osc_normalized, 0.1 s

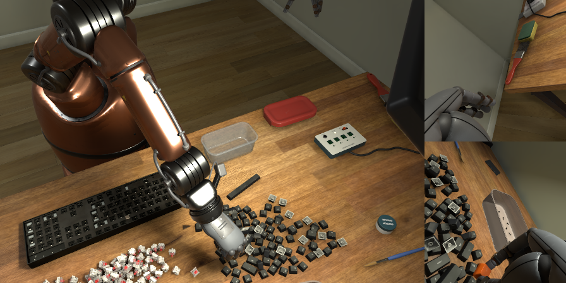R 531 -453 68, -1 1 -100, 87 -50 -1, 4, tips 12 27 104, 13 49 105, 5 37 54, -9 35 48. L 594 336 203, 0 0 -100, -100 0 0, 81, tips 13 10 103, 18 -89 104, 3 -89 105, -11 -90 102. Camera 580 -796 770, -16 66 -73, 97 24 0

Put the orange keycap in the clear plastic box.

[-0.007, 0.017, 0.015, 0.000, 0.000, 0.021, 1.00, 0.000, 0.000, 0.000, 0.000, 0.000, 0.000, 0.000, 0.000, 0.000, 0.000, 0.000, 0.000, 0.000, 0.000, 0.000, 0.000, 0.000, 0.000, -1.00, 0.000, 0.000, 0.000, 0.000, 0.000, 0.000, 0.000, 0.000, 0.000, 0.000, 0.000, 0.000]
